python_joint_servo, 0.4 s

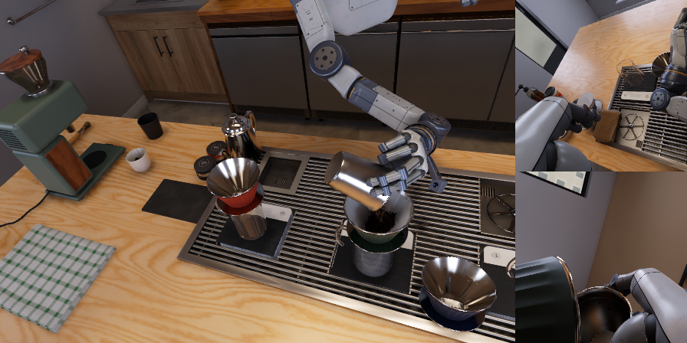R joints 50 13 -54 40 -64 -89 47, 590 -356 264, -7 -100 -1, 80 -6 59, 63, tips 15 8 124, 24 86 126, 6 87 125, -10 43 56, -22 42 51. L joints 114 13 -79 109 -100 102 -87, 381 -43 417, 0 0 -100, -100 0 0, 96, tips 15 12 123, 21 -106 124, 4 -106 125, -13 -107 122, -28 -104 102. Torso joints 817. Camera 913 -586 702, -71 14 -69, 38 90 -20
right.servo_j([0.881, 0.222, -0.948, 0.696, -1.120, -1.556, 0.827])
right.gripper.move(0.063)
right.move_thumb(0.015, 0.008, 0.124)
right.move_index(0.024, 0.086, 0.126)
right.move_middle(0.006, 0.087, 0.125)
right.move_ring(-0.010, 0.043, 0.056)
right.move_little(-0.022, 0.042, 0.051)
left.servo_j([1.987, 0.230, -1.375, 1.900, -1.740, 1.775, -1.511])
left.gripper.move(0.096)
left.move_thumb(0.015, 0.012, 0.123)
left.move_index(0.021, -0.106, 0.124)
left.move_middle(0.004, -0.106, 0.125)
left.move_ring(-0.013, -0.107, 0.122)
left.move_little(-0.028, -0.104, 0.102)
torso.move(0.817)

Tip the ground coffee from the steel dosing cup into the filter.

right.servo_j([0.902, 0.173, -1.007, 0.553, -1.171, -1.528, 0.788])
right.gripper.move(0.048)
right.move_thumb(0.016, 0.023, 0.123)
right.move_index(0.023, 0.079, 0.126)
right.move_middle(0.006, 0.078, 0.124)
